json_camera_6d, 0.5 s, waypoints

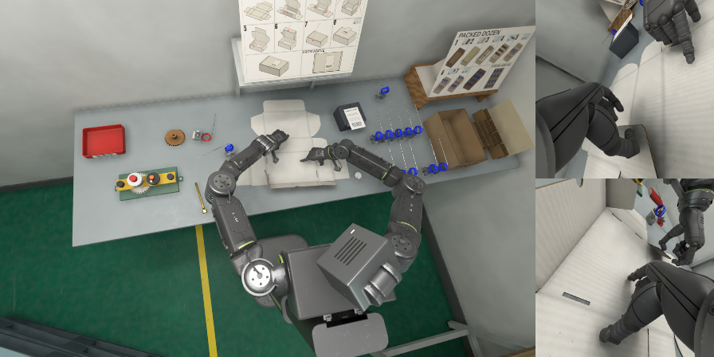R 216 -79 1224, -7 29 96, -99 -17 -2, 60, tips 14 -8 103, 13 91 103, 5 37 62, -8 34 56, -18 32 50. L 58 -173 1206, -5 7 100, -77 63 -8, 19, tips 13 -17 90, 14 -61 91, 5 -36 62, -9 -34 55, -18 -33 50. Base. Camera 1133, 9 -29 -95
{"right": {"position": [0.216, -0.079, 1.224], "rotation": [-0.158, 0.942, -0.296, -0.985, -0.171, -0.019], "gripper": 0.060, "thumb": [0.014, -0.008, 0.103], "index": [0.013, 0.091, 0.103], "middle": [0.005, 0.037, 0.062], "ring": [-0.008, 0.034, 0.056], "little": [-0.018, 0.032, 0.050]}, "left": {"position": [0.058, -0.173, 1.206], "rotation": [0.631, 0.775, -0.026, -0.774, 0.628, -0.082], "gripper": 0.019, "thumb": [0.013, -0.017, 0.090], "index": [0.014, -0.061, 0.091], "middle": [0.005, -0.036, 0.062], "ring": [-0.009, -0.034, 0.055], "little": [-0.018, -0.033, 0.050]}, "base": [0.000, 0.000, 0.000]}

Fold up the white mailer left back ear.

{"right": {"position": [0.216, -0.074, 1.234], "rotation": [-0.154, 0.941, -0.301, -0.987, -0.164, -0.006], "gripper": 0.057, "thumb": [0.013, -0.006, 0.103], "index": [0.015, 0.091, 0.102], "middle": [0.006, 0.036, 0.062], "ring": [-0.008, 0.034, 0.056], "little": [-0.017, 0.032, 0.050]}, "left": {"position": [0.059, -0.176, 1.200], "rotation": [0.632, 0.774, -0.028, -0.774, 0.628, -0.082], "gripper": 0.018, "thumb": [0.014, -0.018, 0.090], "index": [0.014, -0.061, 0.091], "middle": [0.005, -0.036, 0.062], "ring": [-0.009, -0.034, 0.055], "little": [-0.017, -0.033, 0.050]}, "base": [0.000, 0.000, 0.000]}
